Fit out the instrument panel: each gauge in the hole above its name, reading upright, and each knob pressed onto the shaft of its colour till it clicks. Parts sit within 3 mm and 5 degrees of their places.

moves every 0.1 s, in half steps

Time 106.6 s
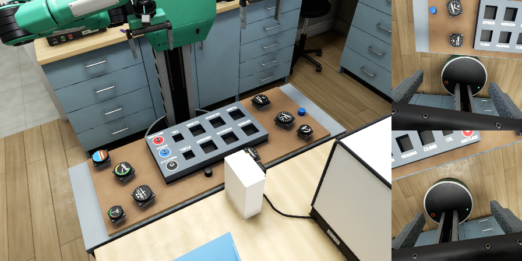C546 R455637469500600500407500464110e365597450 L542623481500600500407500465110e606582547

R500498502 L500498502
B502495503
B507483511
B513468522
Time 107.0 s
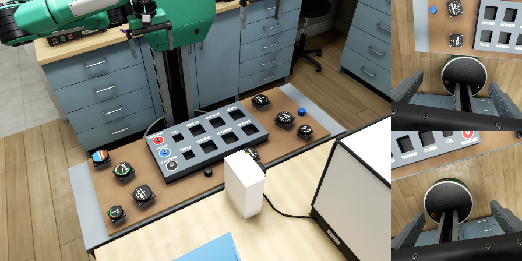C546 R455637467499600500407499462110e364597447 L542623480499600499407499463110e605582547

B518457529
B519455530
B516461525
B510475517
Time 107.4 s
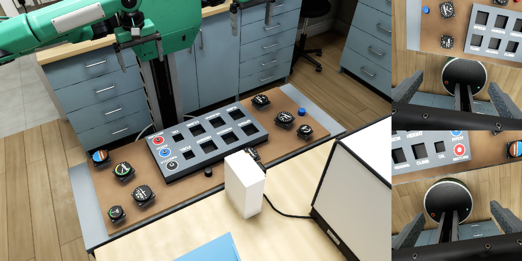C546 R448638452500600501410501456110e361597427 L534623472500600500410500456110e593582545

hold
hold
hold
hold
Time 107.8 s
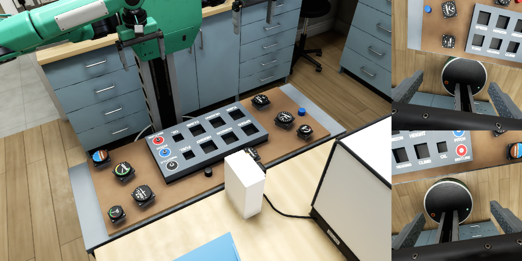C546 R450637453500600500411500454110e362596424 L535623474499600499411499455110e592582546

hold
hold
hold
hold
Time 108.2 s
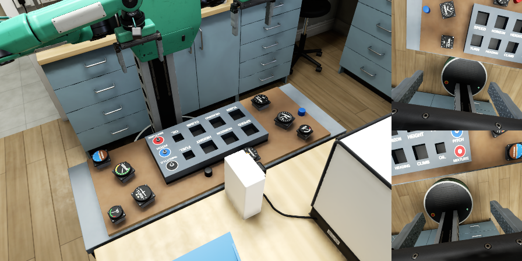C546 R449637452500600500411500455110e361597424 L534623473500600500411500455110e591582545

R501522504 L501522504500500500460
R499550502 L499548502500500500460
R498582499 L497578501500500500460
R498600499e500546487 L497594501500500500460e515536492
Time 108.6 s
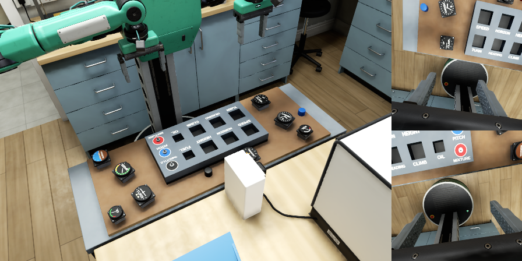C546 R449650452500600500411500455110e361602423 L534635473500600500411500455058e593586545

R499610502e500550487 L499604502500500500472e513538492
R499610504e502552488 L499604504e512540489
R499612504e504558489 L499604504e513544485
R499610502e506558489 L497604501e512544483
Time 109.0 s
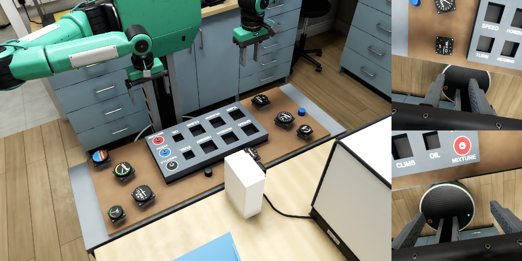C546 R449673452500600501411500455110e361612420 L534657473500600500411500455041e596594542

R500610500e507560490 L497604501e510544482
R497610501e509560492 L499606504e508546482
R496610501e506560494 L499604504e507546479
R489602496e496554501 L501600503e506546481
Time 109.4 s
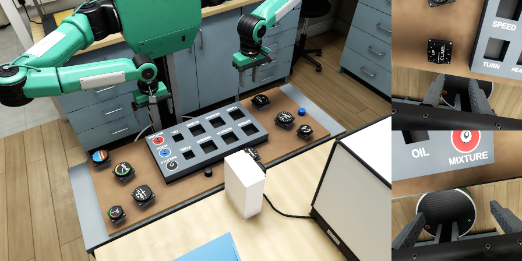C546 R448696452500600501411500454110e363625419 L534679473500600500411500455041e598604539

R456560480 L516574497500498500500
R421514464 L536544493500494500500
R401490456 L559498487498490499500
R397488454 L579468481498488499500
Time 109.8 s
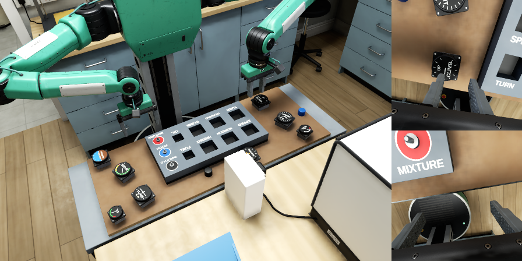C546 R433701444500600500411501454110e346628426 L543686470500600500413500451041e599609540

R398490453 L596460476498486499500
R400496451 L600472475500484500500e508496534
R400502451 L602490476500484500500e505500523
R400506451 L600506475501484498500
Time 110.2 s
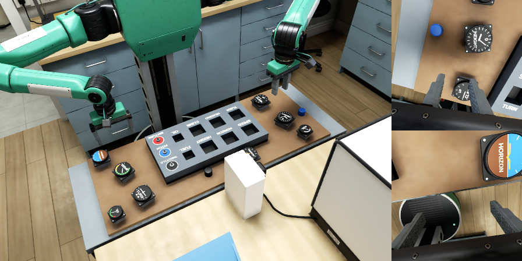C546 R414700435501600501411501454110e323628443 L561681466499600500418499442041e601609549

R400510453 L600524477501484498500
R407504456 L593536479500486500500
R436464471 L570538485498490499500
R468418488 L543534491499494497500
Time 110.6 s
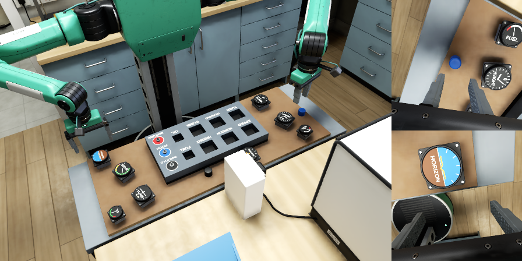C546 R396699426501600501411501455110e310628459 L580688461499600500424500435041e603613550

R492392498 L520520496
R499386502
R503386503
R503386503
